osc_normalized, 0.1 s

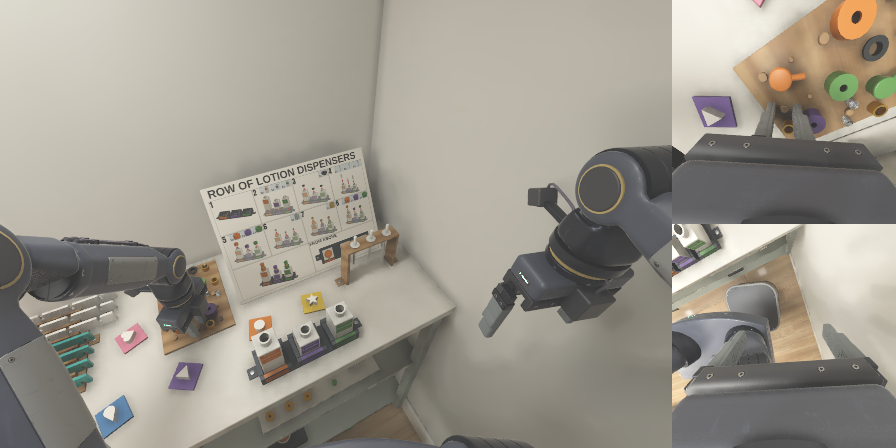R 219 -309 312, 0 0 -100, 0 -100 0, 110. L 463 242 22, 0 0 -100, 95 -30 0, 24. Base. Camera 53 -14 697, 71 -13 -69, -17 -98 0

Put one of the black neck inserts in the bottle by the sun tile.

[0.000, 0.000, 0.000, 0.000, 0.000, 0.000, -1.00, 0.000, 0.000, 0.000, 0.000, 0.000, 0.000, 0.85, 0.000, 0.000, 0.000]
